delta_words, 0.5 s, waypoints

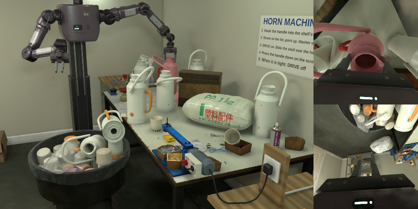R -612 345 1821, 10 71 -70, 99 2 16, 24. L 121 411 2653, 0 100 -2, 92 -1 -39, 83. Base. Camera 712, 0 30 95, 100 0 0

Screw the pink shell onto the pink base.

R right 0 L left 7 down 5 near 4 tipaway 0 close 10 B500500500
